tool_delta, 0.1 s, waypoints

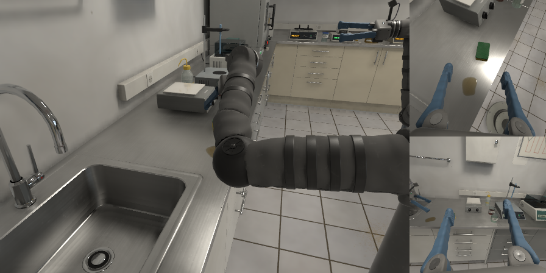R 557 129 1154, -94 7 34, 32 -24 92, 124. L 73 352 899, -14 75 64, 99 10 10, 124. Camera 1427, 0 47 88, 100 0 0

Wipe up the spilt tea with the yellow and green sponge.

R500500500500500500500 L523512584494488498500
